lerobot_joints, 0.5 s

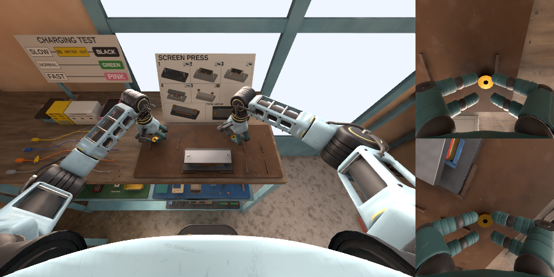R joints 62 27 -77 80 -114 86 -159, 513 -118 25, 0 0 -100, 87 50 0, 18, tips 19 -17 109, 19 18 109, -19 17 109, -19 -17 109. L joints 36 33 -38 88 -134 100 120, 503 236 24, 0 0 -100, 0 100 0, 18, tips 19 17 109, 19 -17 109, -19 -17 109, -19 17 109. Torso joints 756. Base. Head 0 56. Camera 125 0 594, 56 0 -83, 0 -100 0
{"right_j1.pos": 62.3, "right_j2.pos": 27.3, "right_j3.pos": -76.7, "right_j4.pos": 80.1, "right_j5.pos": -113.9, "right_j6.pos": 85.5, "right_j7.pos": -159.1, "right_grip.pos": 16, "right_thumb_x.pos": 18.5, "right_thumb_y.pos": -16.8, "right_thumb_z.pos": 108.9, "right_index_x.pos": 18.6, "right_index_y.pos": 17.5, "right_index_z.pos": 108.9, "right_middle_x.pos": -18.6, "right_middle_y.pos": 17.0, "right_middle_z.pos": 109.1, "right_ring_x.pos": -18.6, "right_ring_y.pos": -16.9, "right_ring_z.pos": 109.1, "left_j1.pos": 36.2, "left_j2.pos": 33.2, "left_j3.pos": -38.1, "left_j4.pos": 88.0, "left_j5.pos": -133.6, "left_j6.pos": 99.6, "left_j7.pos": 120.3, "left_grip.pos": 16, "left_thumb_x.pos": 18.6, "left_thumb_y.pos": 17.0, "left_thumb_z.pos": 108.9, "left_index_x.pos": 18.6, "left_index_y.pos": -17.0, "left_index_z.pos": 109.2, "left_middle_x.pos": -18.6, "left_middle_y.pos": -16.9, "left_middle_z.pos": 109.2, "left_ring_x.pos": -18.6, "left_ring_y.pos": 17.2, "left_ring_z.pos": 109.0, "t1.pos": 756.0, "forward.pos": 0.0, "left.pos": 0.0, "turn_left.pos": 0.0, "pan.pos": 0.0, "tilt.pos": 56.0}

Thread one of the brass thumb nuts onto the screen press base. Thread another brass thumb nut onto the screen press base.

{"right_j1.pos": 59.7, "right_j2.pos": 25.9, "right_j3.pos": -76.3, "right_j4.pos": 77.6, "right_j5.pos": -116.3, "right_j6.pos": 83.5, "right_j7.pos": -160.1, "right_grip.pos": 1, "right_thumb_x.pos": 18.5, "right_thumb_y.pos": -7.5, "right_thumb_z.pos": 108.9, "right_index_x.pos": 18.6, "right_index_y.pos": 8.5, "right_index_z.pos": 108.9, "right_middle_x.pos": -18.6, "right_middle_y.pos": 11.0, "right_middle_z.pos": 109.1, "right_ring_x.pos": -18.6, "right_ring_y.pos": -8.0, "right_ring_z.pos": 109.0, "left_j1.pos": 34.7, "left_j2.pos": 32.7, "left_j3.pos": -39.1, "left_j4.pos": 85.8, "left_j5.pos": -134.9, "left_j6.pos": 95.9, "left_j7.pos": 119.6, "left_grip.pos": 1, "left_thumb_x.pos": 18.6, "left_thumb_y.pos": 7.6, "left_thumb_z.pos": 108.8, "left_index_x.pos": 18.6, "left_index_y.pos": -8.0, "left_index_z.pos": 109.2, "left_middle_x.pos": -18.6, "left_middle_y.pos": -7.9, "left_middle_z.pos": 109.2, "left_ring_x.pos": -18.6, "left_ring_y.pos": 8.2, "left_ring_z.pos": 109.0, "t1.pos": 756.9, "forward.pos": -0.1, "left.pos": 0.0, "turn_left.pos": 0.0, "pan.pos": 0.1, "tilt.pos": 56.0}
